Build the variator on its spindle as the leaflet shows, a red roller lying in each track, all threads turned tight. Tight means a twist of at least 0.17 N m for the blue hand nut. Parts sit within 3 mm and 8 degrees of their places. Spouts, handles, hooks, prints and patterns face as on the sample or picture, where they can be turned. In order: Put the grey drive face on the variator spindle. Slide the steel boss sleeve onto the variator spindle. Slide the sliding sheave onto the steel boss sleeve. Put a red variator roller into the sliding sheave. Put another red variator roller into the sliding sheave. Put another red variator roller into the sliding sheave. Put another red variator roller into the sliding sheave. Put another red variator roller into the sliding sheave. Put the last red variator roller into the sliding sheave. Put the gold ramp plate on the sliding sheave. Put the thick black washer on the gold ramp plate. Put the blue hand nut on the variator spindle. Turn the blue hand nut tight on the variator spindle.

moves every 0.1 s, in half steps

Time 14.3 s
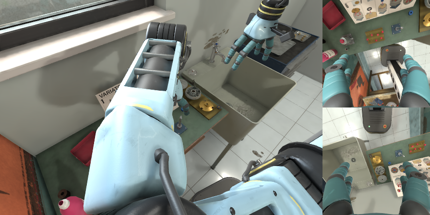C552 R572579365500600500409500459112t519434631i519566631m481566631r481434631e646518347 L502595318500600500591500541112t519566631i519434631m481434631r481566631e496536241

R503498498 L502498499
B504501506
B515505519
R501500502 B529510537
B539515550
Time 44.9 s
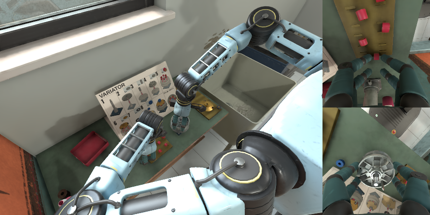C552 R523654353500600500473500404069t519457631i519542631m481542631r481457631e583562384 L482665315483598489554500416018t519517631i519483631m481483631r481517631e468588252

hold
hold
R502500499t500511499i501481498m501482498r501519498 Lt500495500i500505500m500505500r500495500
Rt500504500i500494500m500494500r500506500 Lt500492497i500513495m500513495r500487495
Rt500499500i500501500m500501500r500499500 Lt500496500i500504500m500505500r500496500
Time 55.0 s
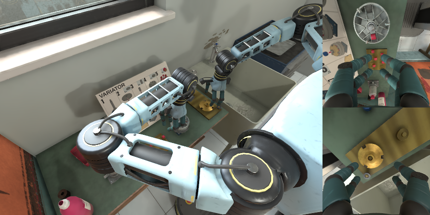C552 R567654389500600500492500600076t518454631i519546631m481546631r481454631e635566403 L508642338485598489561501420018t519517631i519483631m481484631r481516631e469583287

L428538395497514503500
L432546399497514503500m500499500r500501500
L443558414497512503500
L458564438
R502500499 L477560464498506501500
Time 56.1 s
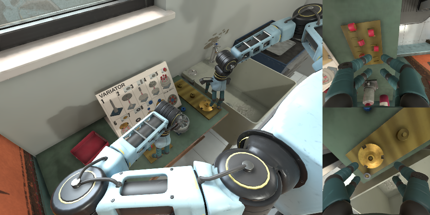C552 R567654389500600500492500600076t518454631i519546631m481546631r481454631e635566403 L495658319482598489553500415018t519517631i519483631m481483631r481517631e466585261

L505526502498500501500
L505532502
L503530501
L502524499
L501518497
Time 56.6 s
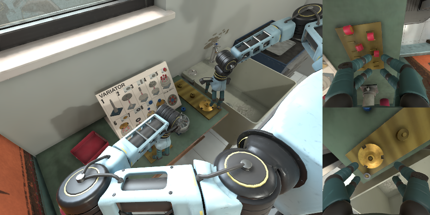C552 R567654389500600500492500600076t518454631i519546631m481546631r481454631e635566403 L495663319482598488553500415018t519517631i519483631m481483631r481517631e467588263

L501512497
hold
hold
Lt500495500i500505500m500505500r500495500
hold
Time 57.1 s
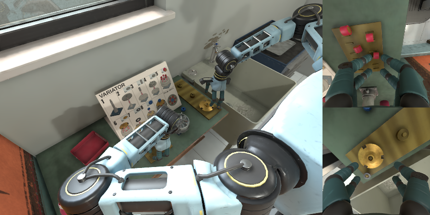C552 R567654389500600500492500600076t518454631i519546631m481546631r481454631e635566403 L495665319482598489553500415016t519516631i519484631m481483631r481516631e467588263

Lt500498500i500502499m500502500r500498500
Lt500492497i500514494m500512495r500488495
Lt500488495i500520491m500519492r500481492
L502498499i500520491m500518492r500482492
Lm500511495r500488495
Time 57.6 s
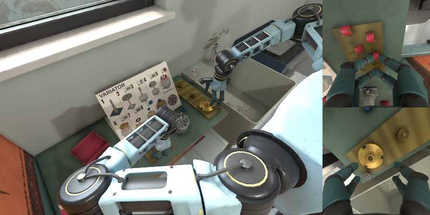C552 R567654389500600500492500600076t518454631i519546631m481546631r481454631e635566403 L495665319482598489553500415006t519511630i519488631m481494628r481506628e467588263

hold
Li500518492m500510495r500490495
Lt500492497i500516493m500508496r500492496
Lt500493497i500514494m500507497r500493497
Lt500494497i500513494m500506497r500494497
Lt500494498i500512495m500505498r500495498
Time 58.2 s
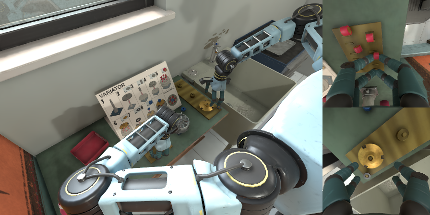C552 R567654389500600500492500600076t518454631i519546631m481546631r481454631e635566403 L495665319482598489553500415006t519511630i519489630m481494628r481506629e467588263

L502490499t500494498m500504498r500496498
L502474499501498502500t500493497i500513494m500506497r500494497
L503450501500488500500i500513495
L504422505502470499500i500512495r500495497
L514406516501452497500r500494497
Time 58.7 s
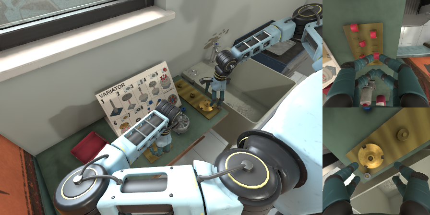C552 R567654389500600500492500600076t518454631i519546631m481546631r481454631e635566403 L496656320483598488561500421006t519512630i519489631m481494628r481506629e467586263

L526400532504436498500t500492497i500514493m500507496r500493496e496470539
L541412552504426498500i500516493m500508496r500492496
L555434567504420498500t500491497m500509496r500491496
L562454577503418497500t500490496i500517492r500490495
L565468580503418497500
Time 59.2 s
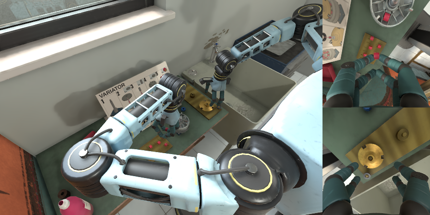C552 R567654389500600500492500600076t518454631i519546631m481546631r481454631e635566403 L505641332493598484593501463006t519512630i519489630m481494628r481506628e467583275

L569474583505420498500t500491496i500515493r500491496
L572474586506420499500m500508496r500492496
L571480584506426499500t500492497i500514494r500493497
L567486579504436500500m500507497
L553500564504452500500
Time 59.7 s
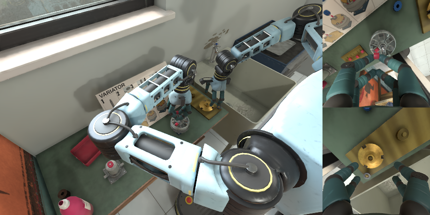C552 R567654389500600500492500600076t518454631i519546631m481546631r481454631e635566403 L520637350502599485599501515006t519512630i519489631m481494628r481506628e473584294

L534516541504468500500
L518522520
L507516506503492501500
Lt500493497i500513494m500506497r500494497
hold
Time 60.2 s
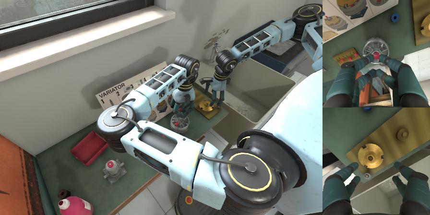C552 R567654389500600500492500600076t518454631i519546631m481546631r481454631e635566403 L523640354503599486597501526006t519512630i519489630m481494628r481506628e476586300

hold
L497518499500498500500m500507497r500493497
L497538499500494500500
L497548497t500492497i500515493m500508496r500492496
L498548496
L499540498
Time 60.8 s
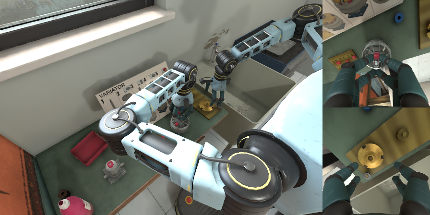C552 R567654389500600500492500600076t518454631i519546631m481546631r481454631e635566403 L522645354503599486596501529006t519512630i519489630m481494628r481506628e476589299

L499534498i500514494
L501526497
L501520497t500494497i500511495m500506497r500494497
Lt500498499i500504498m500502499r500498499
L500506500t500501500i500499500m500499500r500501500
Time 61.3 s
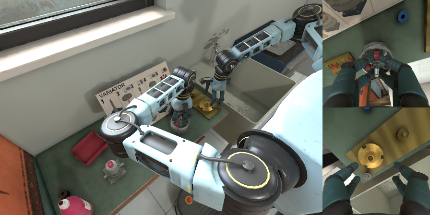C552 R567654389500600500492500600076t518454631i519546631m481546631r481454631e635566403 L522652354503599486596501529007t519512630i519489631m481494628r481506629e477591299

Lt500502500i500498500m500498500r500502500
hold
hold
hold
hold
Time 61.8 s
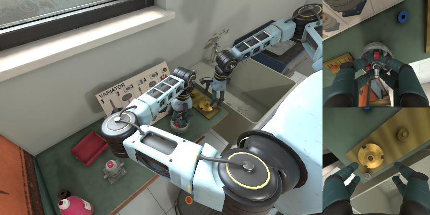C552 R567654389500600500492500600076t518454631i519546631m481546631r481454631e635566403 L522652354503599487596501529010t519513630i519488630m481492628r481508628e477591299

Lt500503500i500497500m500498500r500502500
Lt500504501i500496500
hold
hold
Lt501503501i500497501
